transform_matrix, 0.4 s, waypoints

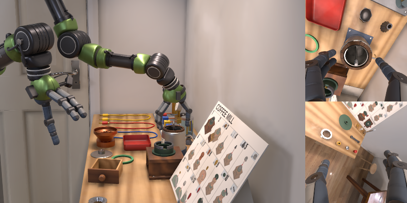R 448 -369 254, 59 -25 -77, 64 -45 63, 126, tips 0 -75 146, 12 74 147, -12 74 147. L 635 190 118, 0 0 -100, 85 53 0, 95, tips 0 57 146, 12 -56 147, -12 -56 147. Base. Camera 863 -1295 551, -20 95 -22, 98 21 1
right matrix: 0.502 0.636 0.586 0.448 0.859 -0.447 -0.250 -0.369 0.103 0.629 -0.771 0.254; gripper: 0.126; thumb: 0.000 -0.075 0.146; index: 0.012 0.074 0.147; middle: -0.012 0.074 0.147
left matrix: -0.526 0.851 -0.004 0.635 0.851 0.526 0.000 0.190 0.002 -0.004 -1.000 0.118; gripper: 0.095; thumb: 0.000 0.057 0.146; index: 0.012 -0.056 0.147; middle: -0.012 -0.056 0.147
base: 0.000 0.000 0.000

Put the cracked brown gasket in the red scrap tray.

right matrix: 0.502 0.636 0.586 0.448 0.859 -0.447 -0.250 -0.369 0.103 0.629 -0.770 0.255
left matrix: -0.526 0.850 0.001 0.635 0.850 0.526 0.001 0.189 0.000 0.001 -1.000 0.107; gripper: 0.096
